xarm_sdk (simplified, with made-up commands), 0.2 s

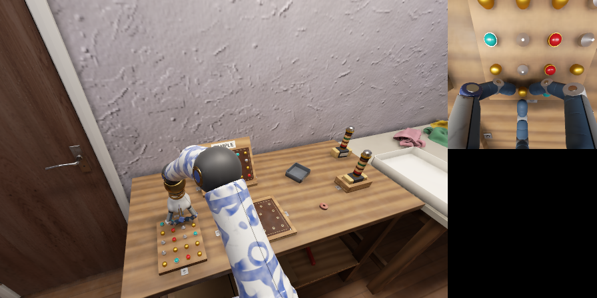R 558 125 24, -1 -1 -100, 52 86 -1, 25, tips 0 -20 132, 18 10 133, -18 10 133. Base. Camera 24 123 729, 78 -26 -57, -32 -95 0
arm.set_servo_cartesian([558.2, 125.3, 24.0, -179.5, -0.3, 148.9])
arm.set_gripper_position(151)
arm.move_thumb(0.0, -20.4, 132.3)
arm.move_index(18.0, 10.4, 132.8)
arm.move_middle(-18.0, 10.2, 132.8)
base.move(0.0, 0.0, 0.0)

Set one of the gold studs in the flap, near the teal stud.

arm.set_servo_cartesian([558.3, 125.4, 16.7, -179.6, -0.2, 148.9])
arm.set_gripper_position(95)
arm.move_thumb(0.0, -15.4, 132.3)
arm.move_index(13.0, 7.4, 132.8)
arm.move_middle(-13.0, 7.2, 132.8)
base.move(0.1, -0.2, 0.0)
